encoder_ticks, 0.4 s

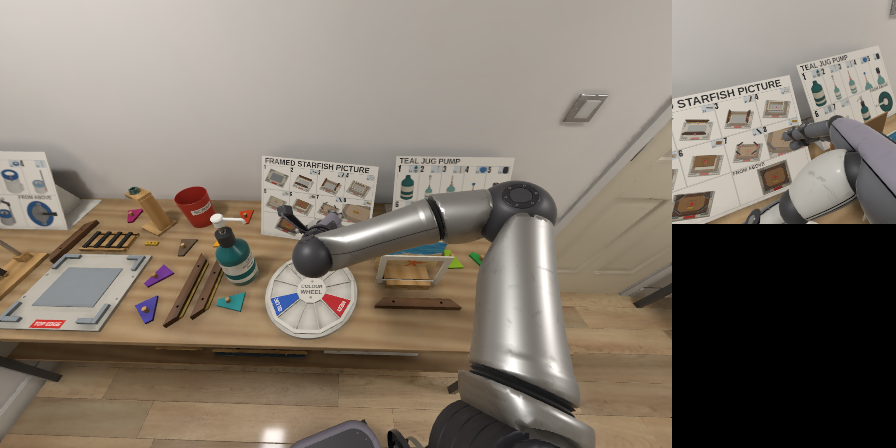R joints 115 41 61 125 39 90 -1, 540 -101 287, 75 28 -60, 34 -94 0, 81, tips 13 -11 103, 20 89 104, 5 90 105, -8 34 56. Torso joints 804. Base. Camera 128 -26 699, 67 -21 -71, -30 -95 0
3353,2514,2742,3474,2493,3068,2038,81,13,-11,103,20,89,104,5,90,105,-8,34,56,804,0,0,2048

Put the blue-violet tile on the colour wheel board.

3353,2508,2744,3472,2496,3072,2039,81,13,-10,103,20,89,104,5,90,105,-8,33,56,804,0,15,2042
